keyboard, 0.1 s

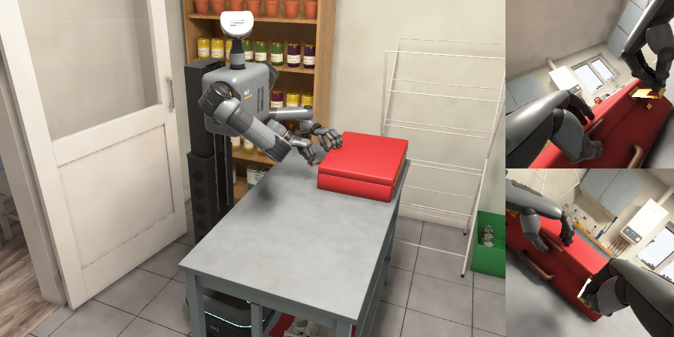R 250 849 1818, 34 93 -11, 89 -36 -28, 0, tips 15 46 122, 24 52 124, 6 53 124, -13 49 121. L 371 840 1919, 40 70 -59, -38 71 59, 39, tips 17 -19 123, 26 -75 124, 6 -75 124, -15 -75 121. Base. Camera 1748, -1 44 90, 100 2 0

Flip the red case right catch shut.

R> f4 l1 thumb -1 -1 0 L> x15
